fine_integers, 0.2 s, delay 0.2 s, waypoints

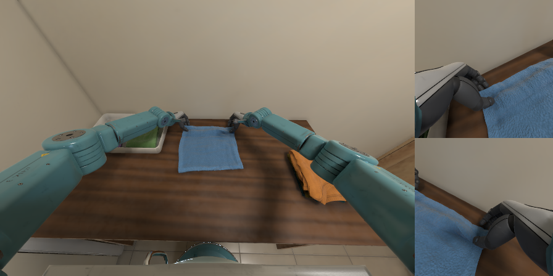R 688 -127 825, 7 36 -93, 100 0 7, 32, tips 15 24 124, 21 70 126, 4 70 125. L 696 112 823, 7 -36 -93, -100 0 -7, 27, tips 15 -26 125, 21 -68 125, 4 -68 125. Base. Head 0 49. Camera 149 0 1353, 66 0 -75, 0 -100 0
68813,-12700,82546,-20339,-20671,-4519,3166,1507,2365,12447,2088,7028,12557,397,7035,12550,69646,11162,82285,20349,-20615,4532,2688,1514,-2631,12452,2136,-6820,12507,413,-6816,12539,0,0,0,-7,8495

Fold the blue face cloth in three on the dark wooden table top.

68813,-12700,86546,-20351,-20709,-4609,3464,1511,2260,12446,2085,7108,12558,400,7110,12553,69646,11162,86285,20370,-20651,4632,3472,1512,-2210,12445,2136,-7164,12506,415,-7179,12540,6,-2,0,12,8501
